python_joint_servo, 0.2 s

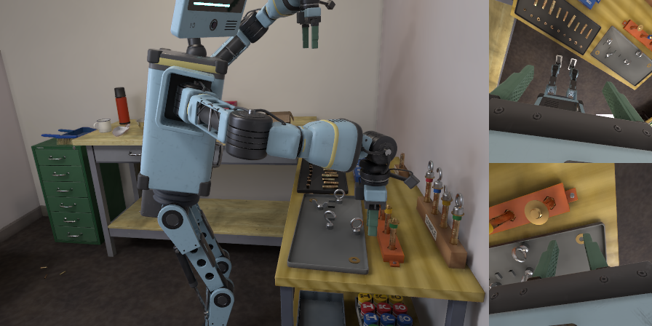R joints 86 72 -85 80 86 -79 29, 454 -544 97, 0 0 -100, -34 -94 0, 40. L joints 143 4 -93 55 124 -111 56, 453 26 536, 1 0 -100, 0 -100 0, 110. Torso joints 497. Base. Camera 72 -1334 558, 8 95 -31, 99 -10 -6
right.servo_j([1.505, 1.248, -1.478, 1.394, 1.509, -1.380, 0.500])
right.gripper.move(0.040)
left.servo_j([2.492, 0.071, -1.631, 0.961, 2.169, -1.946, 0.986])
left.gripper.move(0.110)
torso.move(0.497)
base.move(0.000, 0.000, 0.000)

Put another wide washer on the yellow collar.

right.servo_j([1.427, 1.327, -1.494, 1.494, 1.503, -1.290, 0.525])
left.servo_j([2.493, 0.071, -1.631, 0.963, 2.169, -1.946, 0.986])
